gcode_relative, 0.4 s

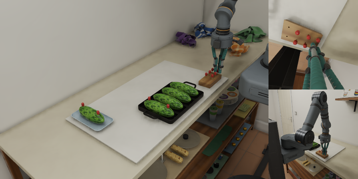R 363 -109 66, 0 -1 -100, 92 -40 0, 11. Base. Camera -146 1034 671, 61 -61 -51, -73 -68 -6

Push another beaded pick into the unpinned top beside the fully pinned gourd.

G91 G1 X0.1 Y0.1 Z3.0 A0.0 B0.0 C0.0 S7.4
